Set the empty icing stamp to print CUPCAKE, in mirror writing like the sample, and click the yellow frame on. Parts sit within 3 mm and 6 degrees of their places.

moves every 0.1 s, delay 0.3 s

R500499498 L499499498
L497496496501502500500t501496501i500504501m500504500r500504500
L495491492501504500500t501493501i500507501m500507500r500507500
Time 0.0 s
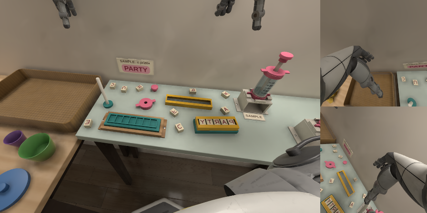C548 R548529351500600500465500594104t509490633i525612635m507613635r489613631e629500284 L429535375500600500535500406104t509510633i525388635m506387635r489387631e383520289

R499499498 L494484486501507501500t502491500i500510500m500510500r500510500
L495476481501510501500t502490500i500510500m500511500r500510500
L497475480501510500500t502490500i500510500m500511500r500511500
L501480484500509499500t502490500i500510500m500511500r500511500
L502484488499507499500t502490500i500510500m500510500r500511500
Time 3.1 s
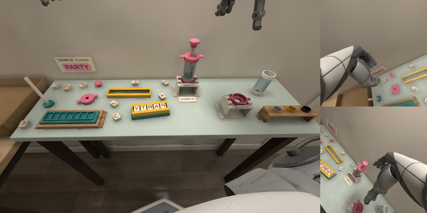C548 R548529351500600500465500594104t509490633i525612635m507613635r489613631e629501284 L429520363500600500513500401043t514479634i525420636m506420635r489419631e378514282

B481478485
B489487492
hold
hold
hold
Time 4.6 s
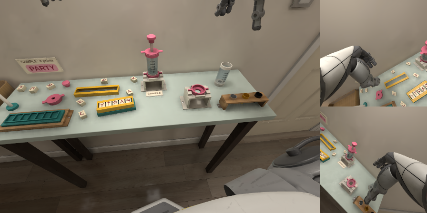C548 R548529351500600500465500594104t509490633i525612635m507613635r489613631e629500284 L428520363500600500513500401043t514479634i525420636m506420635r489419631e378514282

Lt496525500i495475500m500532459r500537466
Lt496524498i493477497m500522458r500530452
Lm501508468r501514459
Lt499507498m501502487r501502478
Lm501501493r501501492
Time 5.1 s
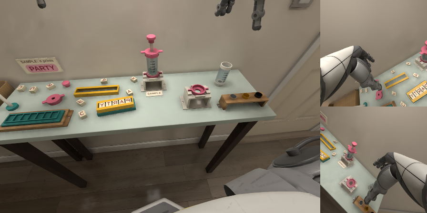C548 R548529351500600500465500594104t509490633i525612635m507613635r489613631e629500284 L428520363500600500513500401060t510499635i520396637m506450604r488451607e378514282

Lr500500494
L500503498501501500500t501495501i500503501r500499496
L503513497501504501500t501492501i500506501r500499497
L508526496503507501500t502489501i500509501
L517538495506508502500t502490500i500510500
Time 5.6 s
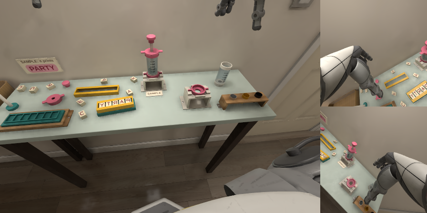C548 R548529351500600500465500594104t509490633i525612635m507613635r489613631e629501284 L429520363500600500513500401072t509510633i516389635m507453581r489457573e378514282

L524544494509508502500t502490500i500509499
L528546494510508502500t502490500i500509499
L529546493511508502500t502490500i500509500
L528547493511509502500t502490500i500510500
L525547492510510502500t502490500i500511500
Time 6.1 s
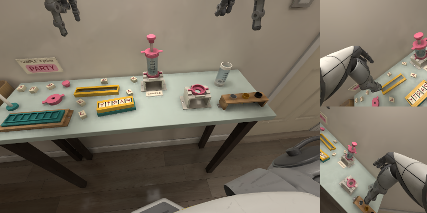C548 R548529351500600500465500594104t509490633i525612635m507613635r489613631e629500284 L437538362497599511500511401049t511494634i517404636m507453581r489457571e373524282

L521549490509512503500t500494499m500500499e493540498
Re499498499 L516548488508514505500t500504500i499500500e493538494
L510543487507515506500t500503500i500501500e491534490
L505537487505516506500t500499500i500502500
L501531488503517506500
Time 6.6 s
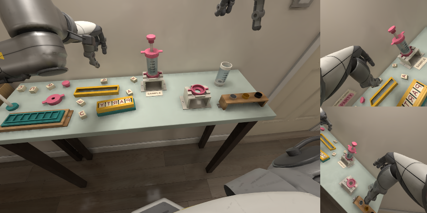C548 R548529351500600500465500594104t509490633i525612635m507613635r489613631e629501284 L450564359495595530481528406028t514480634i517419635m507453580r489457571e370544283

L498525488502517506500t500496500i500504500
L495520489501517506500t501479496i502521495m500500498r500500498
L494517489500517507500t500499500i500499500m500500501r499500500
L492514489499517507500t499503501r500500501
L491511489499517507500r500500501
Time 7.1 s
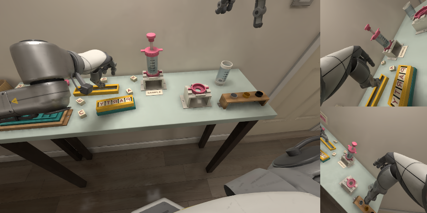C548 R548527351500600500465500594104t509490633i525612635m507613635r489613631e629500284 L452578354494592538453531417027t513481634i516421635m507453580r489457571e365556276

L491509490498517507500e490479485
L491507490498517507500
L490506491497517507500
L489507490497517506500
L489504491497517506500
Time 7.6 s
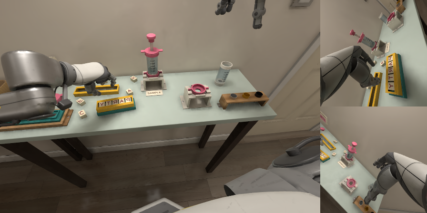C548 R548528351500600500465500594104t509490633i525612635m507613635r489613631e629500284 L449587349494592539426522437026t514479634i516420635m507453581r489457571e359552266

L489503491497517506500
L489502492496517506500
L489502492496517506500
L489502492496517506500
L489502492495517506500
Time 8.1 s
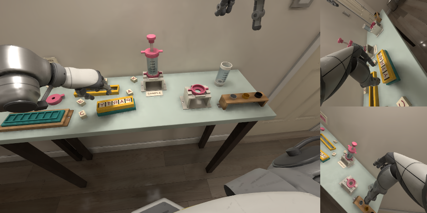C548 R548529352500600500465500594104t509490633i525612635m507613635r489613631e629500284 L443591345495593537408510463026t514479634i516420635m507453581r489457571e356540261

L489501493495517506500
L489501493495517506500
L488500494494517505500e505497509
L488500495494517505500
L489500496494517504500
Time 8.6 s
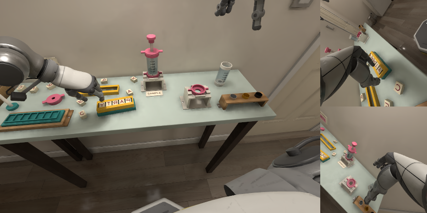C548 R548529352500600500465500594104t509490633i525612635m507613635r489613631e629500284 L437592341496595531400497496026t514479634i516420635m507453581r489457571e357532261

L489501496493517504500
L488501496493517504500
L488500497493517503500
L488500498492517503500
L488501498492517502500
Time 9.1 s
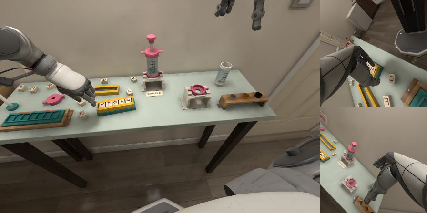C548 R548529351500600500465500594104t509490633i525612635m507613635r489613631e629500284 L431593338497597522404491528026t514479634i516420635m507453581r489457571e360532266

L489502499493517502500e513504520
L489503499493517502500e514503520
L490503499493517501500e514506520
L492504499493516501500e514507519
L494505499495513501500
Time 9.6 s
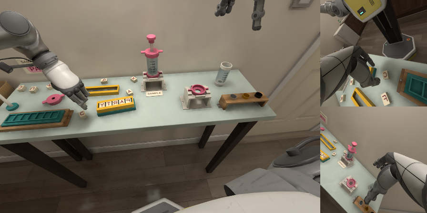C548 R548529351500600500465500594104t509490633i525612635m507613635r489613631e629500284 L425594337500599510419494558026t514479634i516420635m507453581r489457571e364535274

L496506499497510501500
L498508499498509501500
L499507499498508501500
hold
hold
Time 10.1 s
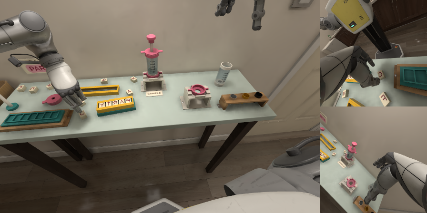C548 R548529351500600500465500594104t509490633i525612635m507613635r489613631e629500284 L422597337501600501435500576026t514479634i516420635m507453581r489457571e370537281

L500500498
hold
L500503498
L501510499501500500500
L501517499
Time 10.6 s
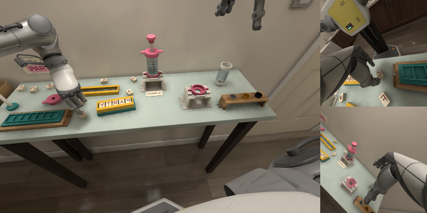C548 R548529351500600500465500594104t509490633i525612635m507613635r489613631e629501284 L422598337500600499439500580026t514479634i516420635m507453581r489457571e371539283

L501518498
L500515498
L500510498e501504501
L499506499e502502503
Le502501503
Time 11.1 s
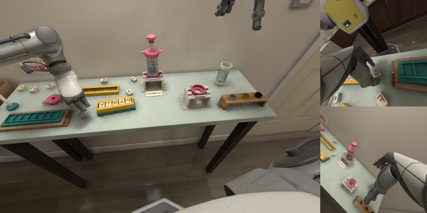C548 R548529351500600500465500594104t509490633i525612635m507613635r489613631e629500284 L423605337500600500439500580026t514479634i516420635m507453581r489457571e371543283

hold
hold
Lt501495500i500502500
Lt501493500i500506500
Li500509500
Lt501495500i500505500
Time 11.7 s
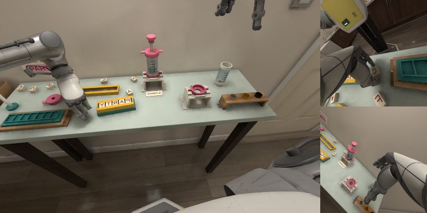C548 R548529351500600500465500594104t509490633i525612635m507613635r489613631e629500284 L422608337500600500439500580026t514479634i516420635m507453581r489457571e371543284

Lt501496500i500505500
Lt500499500i500502500
Lt500490497i501512497m500500498r500500498
Lt502480494i503520494m500500496r500500497
L500497498t502475491i504524491r500500497
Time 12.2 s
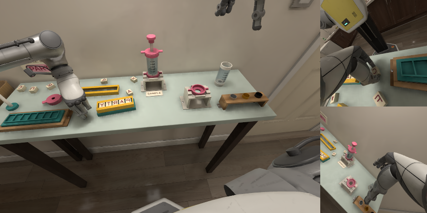C548 R548529351500600500465500594104t509490633i525612635m507613635r489613631e629500284 L422607337500600500439500580015t515471635i517427636m507453581r489457571e371543284

L500492498t502476492m500500496r500500497
L500486499t502476492i503525491m500500497r500500497
L499481499t502476492m500500497r500500497
L499482499t502475492m500500497r500499497
L500489499t502475492m500500497r500499497
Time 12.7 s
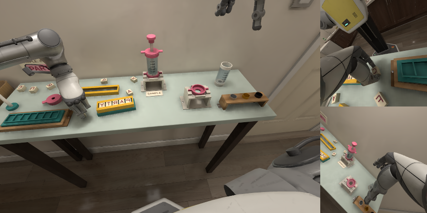C548 R548529351500600500465500594104t509490633i525612635m507613635r489613631e629500284 L422605336500600500439500580012t515469634i518429635m507453576r489457567e371543283

L500497499t502475492m500500497r500499497
Lt502475492m500500497r500499497
Lt502475492m500499497
Lt502475492r500499498
Lt502475492m500499498r500499499
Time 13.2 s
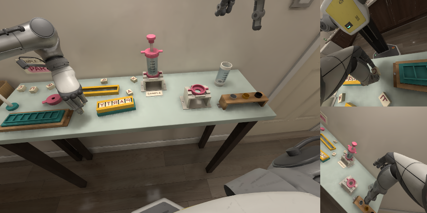C548 R548529351500600500465500594104t509490633i525612635m507613635r489613631e629500284 L422600337500600500439500580012t515470634i516430635m507453571r489455562e371540283

L499498498500497500500t502475492m500499499
L497496497500493500500t502475492r500499500
L496494495500488500500t502475492
L495493493500484500500t501475492e488493484
L495492493501482500500t501475492e487490482
L494491494501481500500t501475492
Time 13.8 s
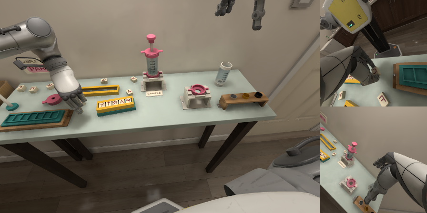C548 R548529351500600500465500594104t509490633i525612635m507613635r489613631e629500284 L422599336500600500436500577013t515470634i516430635m507452568r489454560e370540282

L494492494501481500500t501475492
L494493494500481500500t501475492
L494493494500481500500t501475492
L494493494501481500500t501475492
L494494494501481499500t501475492e489492478
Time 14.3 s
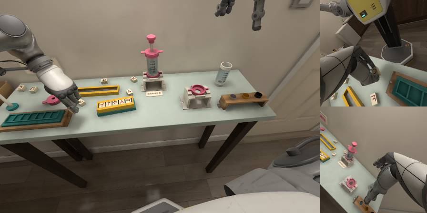C548 R548529351500600500465500594104t509490633i525612635m507613635r489613631e629501284 L419595333499600501413498549013t515470634i516430635m507451568r489453560e363535272

L494494494501481499500t501475492
L494494495501482500500t501475492
L493494495500482500500t501475492
L493494495500481500500t501475492
L493495495501481500500t501475492
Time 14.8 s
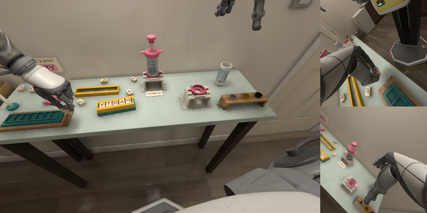C548 R548529351500600500465500594104t509490633i525612635m507613635r489613631e629501284 L417593331499600501402498518013t515470634i516430635m507451568r489453560e357531261

L492495495501481500500t501475492
L492495496501482499500t501475492e495491480
L493496497501482499500t501475492
L493496497501481500500t501475492
L493497497501481500500t501475492
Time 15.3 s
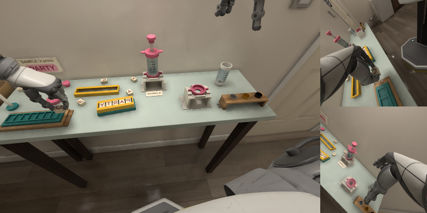C548 R548529351500600500465500594104t509490633i525612635m507613635r489613631e629501284 L412590329498600501402498480013t515470634i516430635m507451568r489453560e353528249

L492497497501481499500t500475492
L492497498501481499500t500475492
L493497499501482500500t500475492
L493498499501482500500t500475492
L493499500500481499500t500475492e500494489
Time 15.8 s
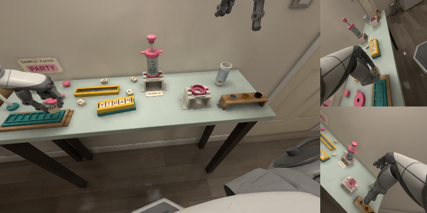C548 R548529352500600500465500594104t509490633i525612635m507613635r489613631e629501285 L409589328499600501413499451013t515470634i516430635m507451568r489453560e351524239

L493500500500481499500t500475492
L494500500501481500500t500475492
L494500501501481500500t500475492
L494501501501481500500t500475492
L494502502500481499500t500475492
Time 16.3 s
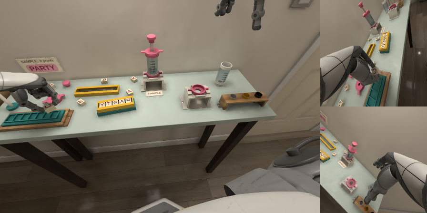C548 R548529352500600500465500594104t509490633i525612635m507613635r489613631e629500284 L404588329499600501438500422013t515470634i516430635m507451568r489453560e351521232

L494503502500482499500t500475492
L494504502500482500500t500475492
L495505502500481500500t500475492
L496506503500481500500t500475492
L496507503500481500500t500475492
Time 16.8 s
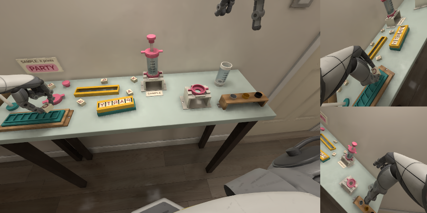C548 R548529352500600500465500594104t509490633i525612635m507613635r489613631e629500284 L401589330499600501468501405013t515470634i516430635m507451568r489453560e350523230

L497507503500484499500t500475492
L497506502500488499500t500475492
L498506501500490500500t499475492
L499506500500491500500t499475492
L499504500500494500500t499475492
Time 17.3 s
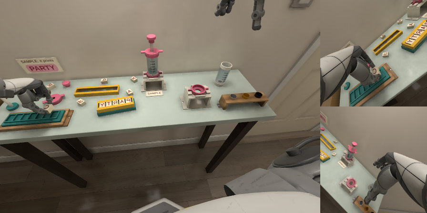C548 R548529352500600500465500594104t509490633i525612635m507613635r489613631e629500284 L399593332500600501500501400013t515470634i516430635m507451568r489453560e349527233

Lt499475492
Lt499475492
Lt499475492
Lt499475492
Lt499475492
Lt499475492
L501499500t499475492
Lt499475492
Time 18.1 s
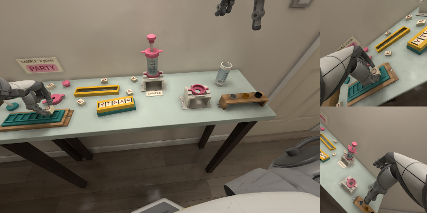C548 R548529352500600500465500594104t509490633i525612635m507613635r489613631e629500284 L398595333500600500511500401013t515470634i516430635m507451568r489453560e349529235

Lt499475492
Lt499475492
Lt499475492
L500500499t499475492
L500502499t499475492
L500505499t499475492e500500502
L500509499t499475492
L501510499500501500500t498475492
L501509499t498475492
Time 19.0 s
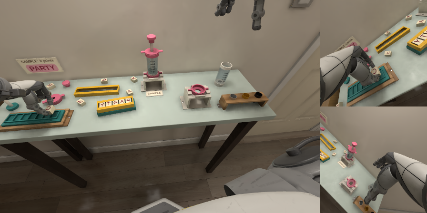C548 R548529352500600500465500594104t509490633i525612635m507613635r489613631e629500284 L398596333500600500511500401013t515470634i516430635m507451568r489453560e349529236

L500507500t498475492
L500506499t498475492
L500505499t498475492
Lt498475492
Lt498475492
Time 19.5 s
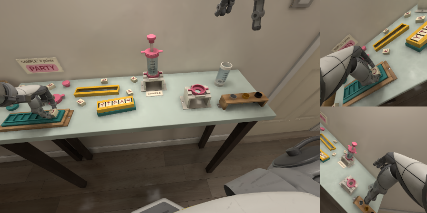C548 R548529352500600500465500594104t509490633i525612635m507613635r489613631e629500284 L399601333500600500510500400013t515470634i516430635m507451568r489453560e349531237

Lt498475492
Lt498475492
Lt499485496i503515496
Lt500497499i501503499
Lt500501500i500499500
hold
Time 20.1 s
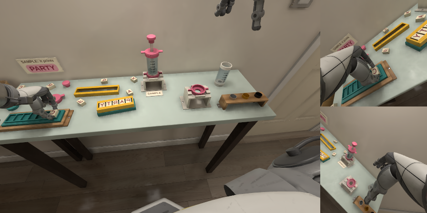C548 R548529352500600500465500594104t509490633i525612635m507613635r489613631e629500285 L399602333500600500510500400013t515470634i516430635m507451568r489453560e349532237

Li500499500
Lt500501500i500499500
Lt500504500i500496500
Lt499506500i500494500m500501505r500502504
Li500493500m500502508r500501505
Lt500502500i500497500m500502508r500501506
Li500500501m499500506r500501506
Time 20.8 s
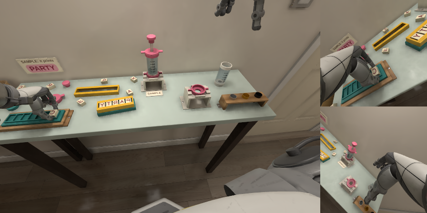C548 R548529352500600500465500594104t509490633i525612635m507613635r489613631e629500285 L399602333500600500510500400018t515473634i516427635m507451568r489453560e349532237

Lt500499500i500502500m499499504r500501505
Lm500499503r500501504
Lm500500502r500501502
hold
L500495499t500502500i500497500
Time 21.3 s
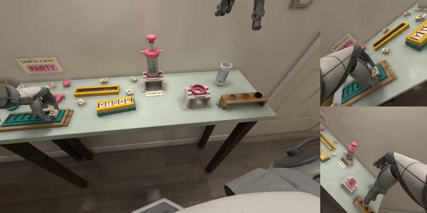C548 R548529352500600500465500594104t509490633i525612635m507613635r489613631e629500284 L399602333500600500510500400024t514477634i516421636m507453578r489456569e349532237

L500486499
L495479504
L483478516498500502500
L472483527497500504500
L466491533496500505500e507492522
L463498534496501505500e507495524
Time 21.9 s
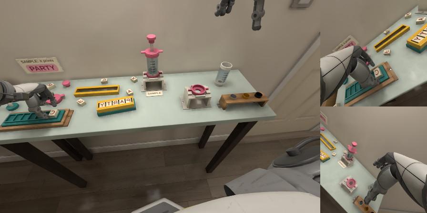C548 R548529352500600500465500594104t509490633i525612635m507613635r489613631e629500284 L398597334500600500510500400026t514478634i516420635m507453580r489457571e349530236

L462500532498501505500e506500522
L462502531499502504500e506504522
L462504530500502503500e506506521
L462504530502501503500
L461504530503500504500
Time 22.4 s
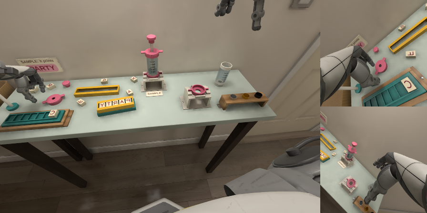C548 R548529352500600500465500594104t509490633i525612635m507613635r489613631e629500284 L380593350493600493509494401026t514478634i516420635m507453580r489457571e352526246

L464504528504499504500
L472503522504499503500
L478503517503498503500
L481505514
L486507511502499502500
